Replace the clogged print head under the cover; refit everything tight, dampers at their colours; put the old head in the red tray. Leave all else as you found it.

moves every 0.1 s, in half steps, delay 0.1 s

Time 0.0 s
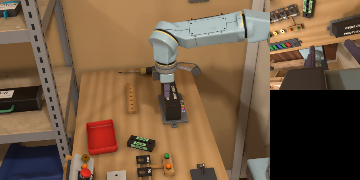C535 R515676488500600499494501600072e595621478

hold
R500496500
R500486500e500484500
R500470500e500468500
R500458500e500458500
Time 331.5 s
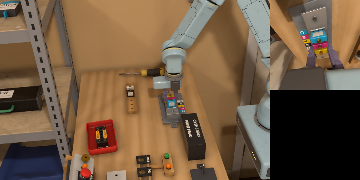C535 R524714534500600500400500495029e575600537

R498510498
R500518498
R500524498
R500530498
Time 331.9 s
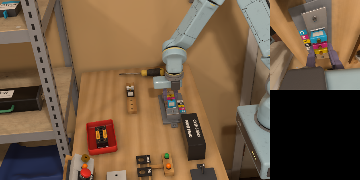C535 R524714534499600500400499495029e575600537

R500532498
R500528498
R500520498
R500510498
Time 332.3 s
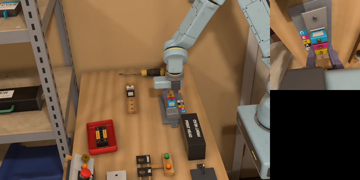C535 R524714534498600500400498495029e575600537

R500502498
R500498498
hold
hold
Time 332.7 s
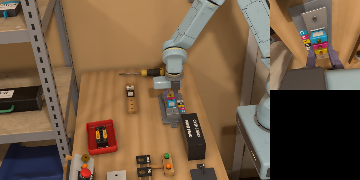C535 R524714534500600500400500495029e575600537

R500498498500500500513
hold
R500498498498500500500
hold
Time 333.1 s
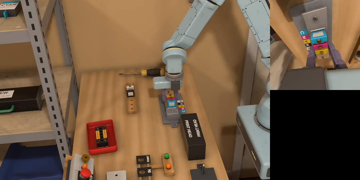C535 R524714534500600500400500495042e575600537

hold
R502498500
R506496502
R506486502
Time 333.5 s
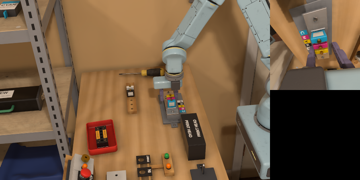C535 R524714534500600500400500495042e576599537

R502474500
R496462502
R486458507
R459470521
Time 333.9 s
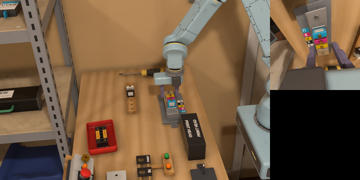C535 R524707534500600500400500495042e581597536

R428490537
R411502548
R411506548
R411508548
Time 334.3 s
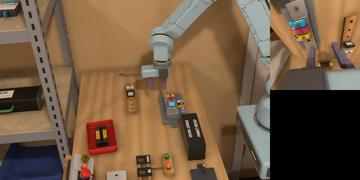C535 R509705542500600499400500495042e570604542

R413512548502500500500
R417514545
R428514539
R457516525
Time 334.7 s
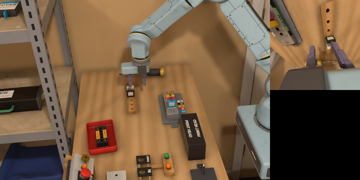C535 R490707552500600500400500495042e558614548

R483516509
R496510500
hold
hold
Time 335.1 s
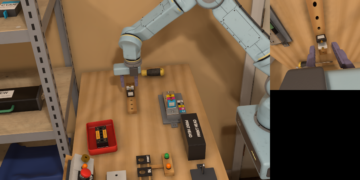C535 R486710554500600500400500495042e556616549

hold
hold
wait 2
R500526500
R500550498
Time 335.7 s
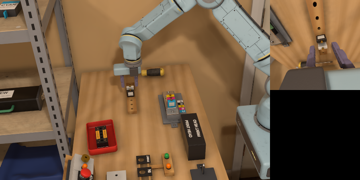C535 R487712554500600500400500495042e555617549

R496550498
R494534498
R494518500
hold
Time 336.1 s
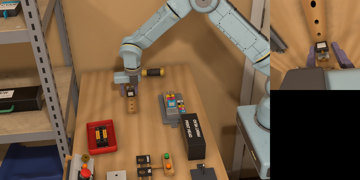C535 R485720554500600500400500495042e551621550

hold
R500498500500500500460
R500500500500500500460
R500500500500500500460
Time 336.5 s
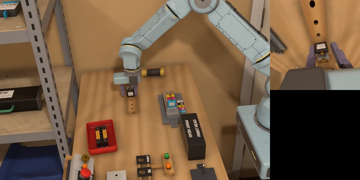C535 R485720554500600500400500495030e551621550

hold
hold
hold
hold
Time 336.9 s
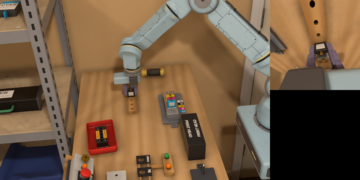C535 R485720554500600500400500495029e551621550

hold
R500484500
R500468500
R504450500
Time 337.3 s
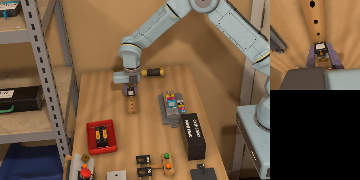C535 R485716554500600500400500495029e552620550

R512444495
R541458481
R572478469
R588492464
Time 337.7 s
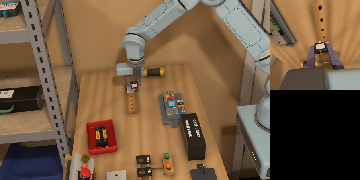C535 R494708550500600500400500495029e561611546

R592498462
R590500462
R590500462
R582500465
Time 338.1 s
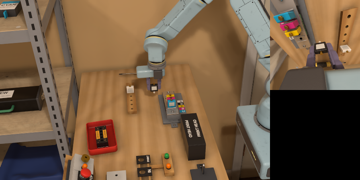C535 R514708542500600500400500495029e574602541

R570502470
R541508483
R516510495
R502508498
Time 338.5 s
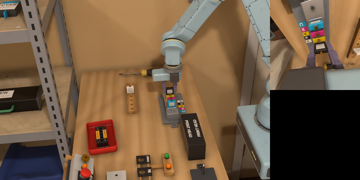C535 R524709538500600500400500495029e579598538

hold
hold
hold
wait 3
R498506500504500500500
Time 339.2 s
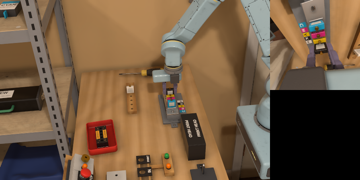C535 R524709538500600500400500495029e579598538

R498512498508500501500
R498514496
R500514498
R502516502
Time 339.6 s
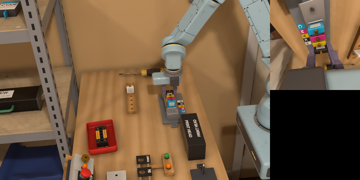C535 R523712537499600504400500495029e576599536

R500514500
R500508500496500500500
R498504500492500501500
hold
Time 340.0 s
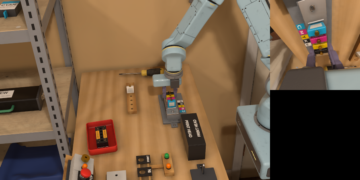C535 R524714538500600501400500495029e575600538

hold
R498500498498500500500
hold
hold
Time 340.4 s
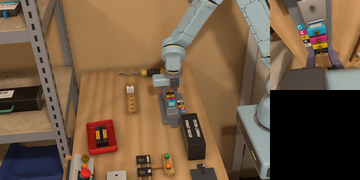C535 R524714538500600500400500495029e575600539

R500510498
R500518498
R500524498
R500530498
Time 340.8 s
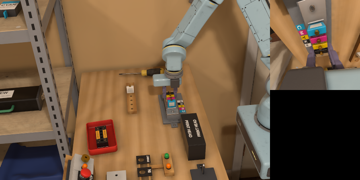C535 R524714538498600500400498495029e575600539

R500530498
hold
R500520498
R500510498
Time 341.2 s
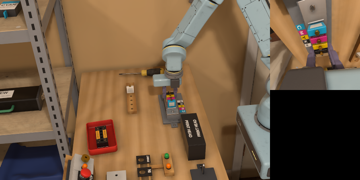C535 R524714538499600500400499495029e575600539

R500504498
R500498498
hold
hold
R500498498500500498513
